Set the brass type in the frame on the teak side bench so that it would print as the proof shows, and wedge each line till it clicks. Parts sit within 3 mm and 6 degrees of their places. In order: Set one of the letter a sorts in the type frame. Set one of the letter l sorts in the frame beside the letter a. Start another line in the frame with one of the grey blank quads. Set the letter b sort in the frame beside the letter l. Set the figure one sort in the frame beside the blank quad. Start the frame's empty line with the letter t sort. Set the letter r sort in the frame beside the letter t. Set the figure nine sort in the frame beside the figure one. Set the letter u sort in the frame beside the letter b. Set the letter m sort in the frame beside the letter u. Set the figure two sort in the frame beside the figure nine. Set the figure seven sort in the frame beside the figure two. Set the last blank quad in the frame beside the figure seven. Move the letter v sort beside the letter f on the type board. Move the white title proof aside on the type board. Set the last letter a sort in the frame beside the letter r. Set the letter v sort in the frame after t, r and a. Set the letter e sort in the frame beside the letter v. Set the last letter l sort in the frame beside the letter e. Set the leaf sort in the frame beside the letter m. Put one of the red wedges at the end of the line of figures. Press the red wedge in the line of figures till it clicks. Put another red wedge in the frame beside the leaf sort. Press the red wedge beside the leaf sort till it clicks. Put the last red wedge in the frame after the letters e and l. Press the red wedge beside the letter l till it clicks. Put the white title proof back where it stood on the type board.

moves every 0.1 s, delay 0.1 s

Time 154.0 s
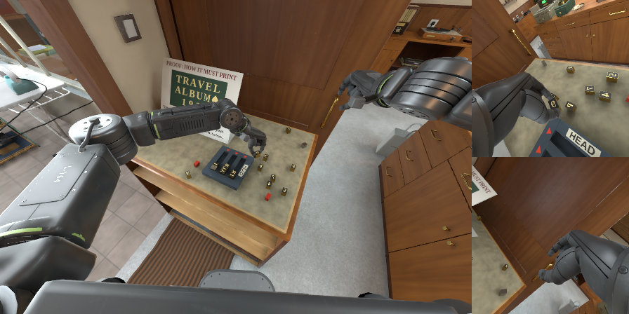C550 R574561348503588547504453588019t512517604i512561605m506536563r491534555l482532550e626541253 L521614346507598480414496450008t512475604i513445605m506462553r491465547l482465543e431564310

L499499499500501500500
hold
hold
hold
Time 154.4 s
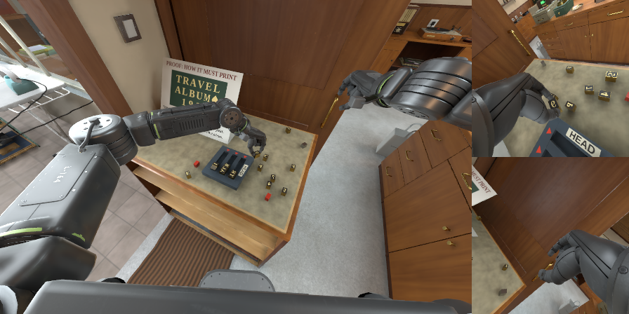C550 R574561348503588547504453588019t512517604i512561605m506536563r491534555l482532550e626541253 L521614346506598480413496451008t512475604i513445605m506462553r491465547l482465543e431564310

B502504500
B507515500
B513528499
L494500501 B516534499
